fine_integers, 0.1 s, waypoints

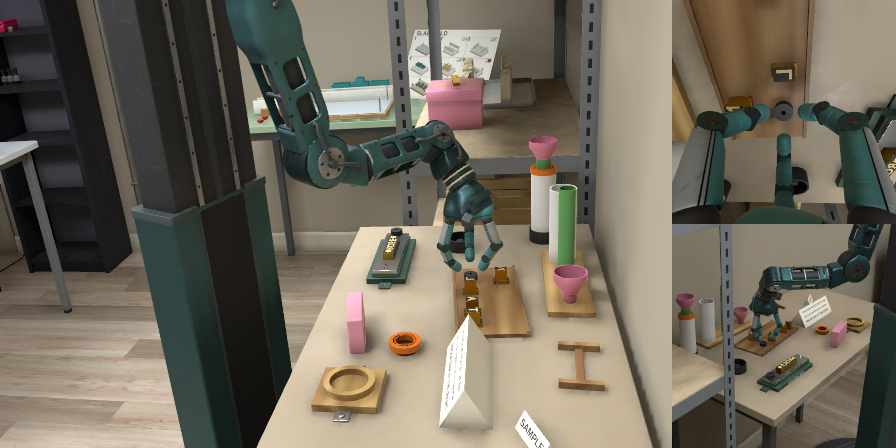R 250 319 51, 0 0 -100, -100 5 0, 37, tips 0 -27 152, 23 14 152, -23 13 152. Base. Camera 850 -805 647, -59 72 -36, 79 60 -10
25039,31887,5135,21643,-22732,-35,3733,0,-2687,15192,2344,1353,15204,-2334,1348,15223,0,0,0

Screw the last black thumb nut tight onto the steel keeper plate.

25043,31911,4463,21639,-22753,-48,3744,0,-2710,15177,2330,1336,15219,-2296,1337,15233,0,-1,0
